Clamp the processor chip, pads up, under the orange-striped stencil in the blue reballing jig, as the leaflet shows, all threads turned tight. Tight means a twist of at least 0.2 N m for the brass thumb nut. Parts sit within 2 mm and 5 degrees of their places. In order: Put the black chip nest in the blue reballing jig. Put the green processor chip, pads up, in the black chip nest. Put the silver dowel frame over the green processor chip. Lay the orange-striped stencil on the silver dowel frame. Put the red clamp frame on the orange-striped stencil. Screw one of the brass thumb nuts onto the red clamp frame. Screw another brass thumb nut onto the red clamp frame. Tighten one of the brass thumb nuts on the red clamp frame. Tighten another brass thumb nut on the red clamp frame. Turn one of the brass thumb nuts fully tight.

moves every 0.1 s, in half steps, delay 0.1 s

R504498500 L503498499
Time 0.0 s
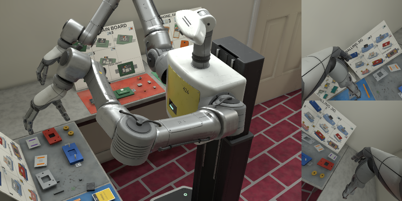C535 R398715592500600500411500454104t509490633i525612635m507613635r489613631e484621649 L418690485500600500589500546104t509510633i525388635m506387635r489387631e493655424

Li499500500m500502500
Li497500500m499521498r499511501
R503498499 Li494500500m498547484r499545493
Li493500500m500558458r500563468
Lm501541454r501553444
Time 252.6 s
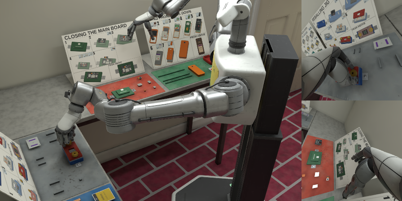C535 R491715696500600500400500509104t509490633i525612635m507613635r489613631e594621696 L414763541501600499554500584017t514477634i517433636m507453580r489457571e478689491

Li501506500
Li501506500
Lt500496500i500504499
Lt501490498i502510496m500500498r500500498
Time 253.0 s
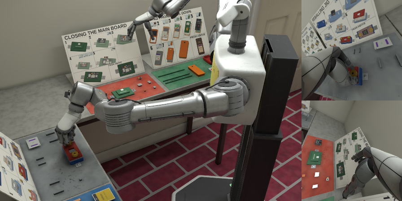C535 R491715696500600500400500509104t509490633i525612635m507613635r489613631e594621696 L414763540501600499554500584015t514476634i517438636m507453580r489457571e478689491

Lt501484497i502514494m500500496r500500497
Lt501484497i502515494r500500497
Lt501483496i502517494m500500497r500500497
Lt501483496i503517494m500500497r500500497
Lt501483496m500500497r500500497
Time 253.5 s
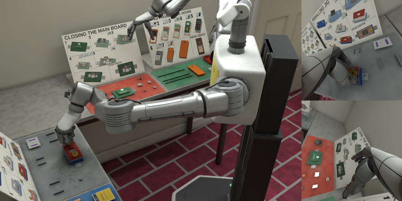C535 R491715696500600500400500509104t509490633i525612635m507613635r489613631e594621696 L414763541501600499554500584013t514474634i517439636m507452576r489456567e478689491

Lt501482496m500500497r500499497
Lt501482496i503518493m500500497r500499497
Lt501482496m500500497r500499497
Lt501482496m500500497r500499497
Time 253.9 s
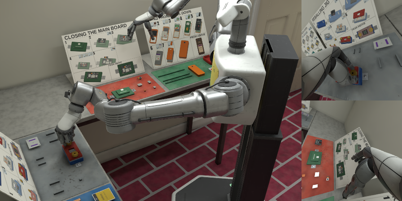C535 R491715696500600500400500509104t509490633i525612635m507613635r489613631e594621696 L414763541501600499554500584013t514474634i517439636m507452572r489455563e478689491

Lt501482496m500500497
Lt501482496m500499497r500499499
Lt501482496r500499499
Lt501482496
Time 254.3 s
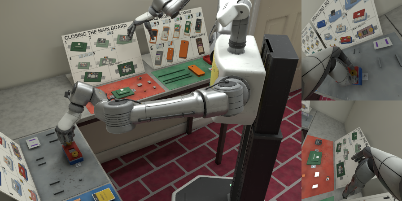C535 R491715696500600500400500509104t509490633i525612635m507613635r489613631e594621696 L414763541501600499554500584013t514474634i517439636m507451568r489454561e478689491

L503498497500504500500t501482496
L503498497500524500500t501482496
L503498499500544500500t501482496
L503498499502556501500t501482496
L503498497502560501500t501482496
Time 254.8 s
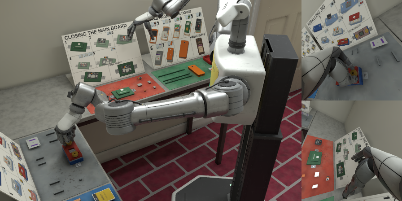C535 R491715696500600500400500509104t509490633i525612635m507613635r489613631e594621696 L414763541501600499567501575013t515474634i517438636m507451568r489454560e479688488

L503498497502562501500t501482496
L503500497500562500500t501482496
L502500496500560500500t501483496
L501498498502560501500t501482496
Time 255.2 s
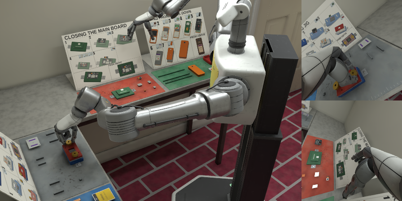C535 R491715696500600500400500509104t509490633i525612635m507613635r489613631e594621696 L414763541500600498593501536013t515474634i517438636m507451568r489454560e482687475

L501498498503558499500t501482496
L501500498503538499500t501482496
L502498501502516501500t501485496i503516494
Lt501491498i502510497
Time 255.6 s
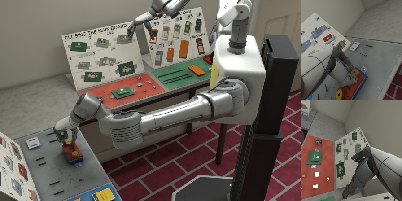C535 R491715695500600500400500509104t509490633i525612635m507613635r489613631e594621696 L414763541500600498600500506013t515474634i517439636m507451568r489454560e485686469

Lt501489497i502512495
Lt501490498i502510497e505542494
Lt500496500i500503499e509560491
Lt500499500i500499500
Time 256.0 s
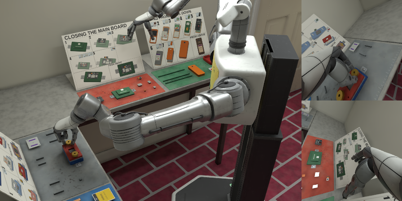C535 R491715696500600500400500509104t509490633i525612635m507613635r489613631e594621696 L414763541500600498600501504014t514474634i517439636m507451568r489454560e485689468

L502498501t500501500
hold
Lt500501500i500500499
Lt500503500i500498500
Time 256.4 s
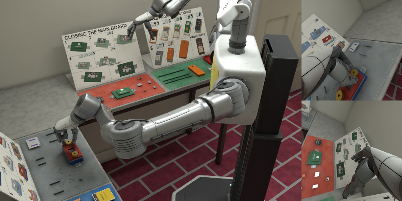C535 R491715696500600500400500509104t509490633i525612635m507613635r489613631e594621696 L414763541500600499600500504016t514476634i517436636m507451568r489454560e486693468

Lt499506499i499492499m500501503r500501503
Li499486499m500501504r500502506
Lt500502500i499489500m500501508r500503507
Lt500498500i500495500m500501504r500502507
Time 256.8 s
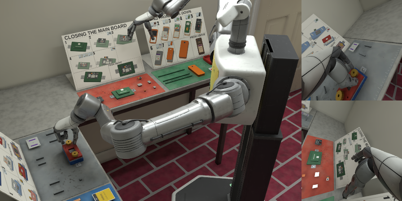C535 R491715696500600500400500509104t509490633i525612635m507613635r489613631e594621696 L414763541500600499600500504024t513481634i516429635m507452570r489455563e486693468

Lt500497500m500500502r500501505
Lt501496500i500501500m500500502
Lm500499504
Lt501497500m500500502r500500501
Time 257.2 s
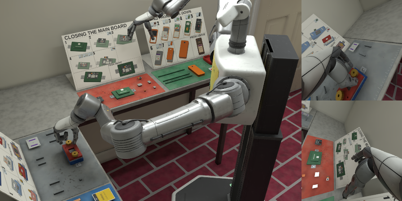C535 R491715696500600500400500509104t509490633i525612635m507613635r489613631e594621696 L414763541500600499600500504024t514479634i516424635m507453575r489457570e486693468

Lt501497500m500500502
L503498499m500500502
L509500500503500499500
L514500502t500501500m500500502
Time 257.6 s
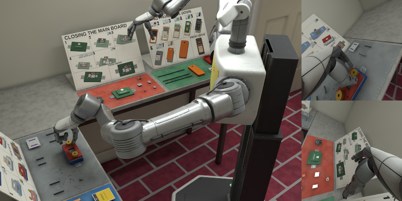C535 R491715696500600500400500509104t509490633i525612635m507613635r489613631e594621696 L414763541500600499600500504021t514476634i516424635m507453579r489457571e486693468

L513500501t500496499i500505499m500500501
L506498501502500501500t500492498i501510498m500500497r500499497
Lt500500501i500500501m500500501r500499500
Lt500501501i500499501m500500501r500500501
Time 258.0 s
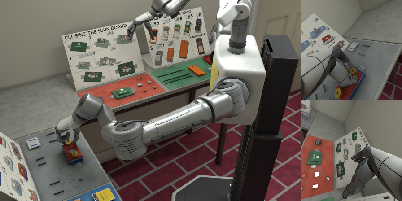C535 R491715696500600500400500509104t509490633i525612635m507613635r489613631e594621696 L416763542500600501600500504013t515470633i517429634m507453578r489456570e487694467

Lt499504501i499495501
Lt500501500i500498500
Lt500499500i499500500
Li500502500
Li500503500
Lt500496500i500505500
Lt501496500i500506500
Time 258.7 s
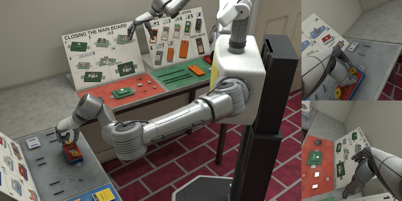C535 R491715696500600500400500509104t509490633i525612635m507613635r489613631e594621696 L416763542500600501600500504016t515472634i516428636m507453580r489457571e487694466

Lt500496500i500506500
Lt500496500i500502499
Lt500499500i501504499
Lt501489497i503515496m500500499r500500498
Lt502478492i504526491m500500496r500500497
Lt503470488i505533486r500500497
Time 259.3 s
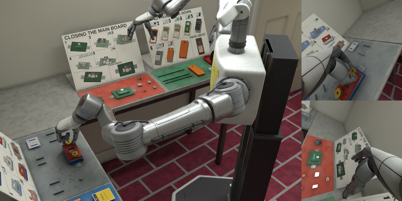C535 R491715696500600500400500509104t509490633i525612635m507613635r489613631e594621696 L416763542500600501600500504010t516468634i517431636m507453579r489457570e487694467

L503498497t503471489m500500497r500500497
Lt503471489i506532486m500500497r500500497
Lt503472489m500500497r500500497
Lt503472489m500500497r500500497
